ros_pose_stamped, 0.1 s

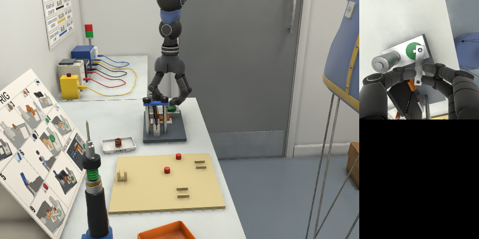R 658 -269 73, 3 0 -100, -94 34 -3, 10, tips 0 -18 159, 15 15 161, -15 15 160. Camera 622 989 520, 0 -93 -38, -100 0 -1
pose: {position: {x: 0.6575, y: -0.2691, z: 0.0731}, orientation: {x: -0.574, y: 0.819, z: -0.009, w: 0.012}}
gripper: {position: 0.0103}
thumb: {thumb_x: 0.0000, thumb_y: -0.0178, thumb_z: 0.1592}
index: {index_x: 0.0152, index_y: 0.0150, index_z: 0.1606}
middle: {middle_x: -0.0152, middle_y: 0.0151, middle_z: 0.1604}

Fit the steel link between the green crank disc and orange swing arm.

pose: {position: {x: 0.6587, y: -0.2686, z: 0.0700}, orientation: {x: -0.568, y: 0.823, z: -0.012, w: 0.012}}
gripper: {position: 0.0000}
thumb: {thumb_x: 0.0000, thumb_y: -0.0110, thumb_z: 0.1547}
index: {index_x: 0.0152, index_y: 0.0097, index_z: 0.1582}
middle: {middle_x: -0.0152, middle_y: 0.0100, middle_z: 0.1578}
